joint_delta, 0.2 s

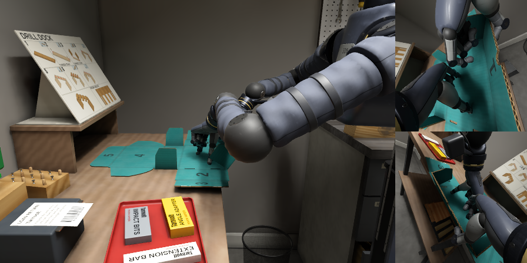R joints 32 65 -58 129 47 -39 17, 421 -152 23, 14 15 -98, 66 72 21, 30, tips 18 15 108, 16 77 107, 6 43 74, -10 40 66, -22 39 59. L joints 58 17 -81 99 34 -63 26, 495 -78 -5, 17 10 -98, -57 82 -2, 60, tips 12 7 124, 13 -91 127, 6 -45 63, -10 -43 56, -22 -42 51. Torso joints 745. Base. Camera 333 835 339, 19 -94 -27, -98 -20 0

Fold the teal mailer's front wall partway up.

R567454493456571428463497t496503498i500501501m500500500r500500500l500500500 L489503492483499517493486t503483503i502508501m500500500r500500500l500500500 T499 B500500500
